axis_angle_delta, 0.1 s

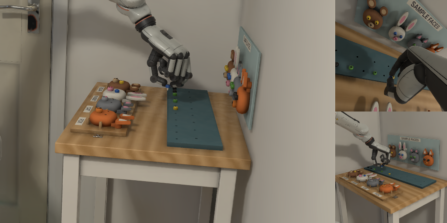R 681 -82 54, 0 0 -100, 74 -67 0, 0, tips 25 50 155, 26 79 157, 9 62 98, -14 58 86, -30 57 78. Base. Camera -7 -1598 460, 40 87 -28, 92 -39 8

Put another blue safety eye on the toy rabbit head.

position: -4.0 2.4 0.9; rotation: -0.02 0.05 -1.00 1.0; thumb: 0.0 0.3 -0.1; index: 0.0 -0.2 -0.1; middle: 0.0 0.0 0.1; ring: 0.0 0.0 0.0; little: 0.1 0.0 0.1
